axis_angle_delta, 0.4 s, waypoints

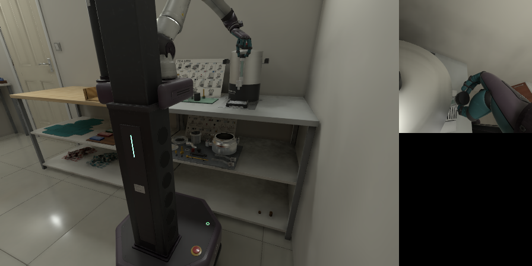R 560 -229 1065, 1 1 -100, -41 -91 -1, 34, tips 14 22 124, 24 71 125, 6 71 125, -9 41 61, -21 41 55. Base. Camera -598 -419 1044, 86 35 -37, 37 -93 -2

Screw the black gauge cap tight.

position: 0.0 0.1 0.1; rotation: -0.01 -0.01 1.00 57.3; gripper: 3.4; thumb: 0.0 0.0 0.0; index: 0.0 -0.1 0.0; middle: 0.0 0.0 0.0; ring: 0.0 -0.1 0.3; little: 0.0 -0.2 0.3
base: 0.0 -0.1 0.0
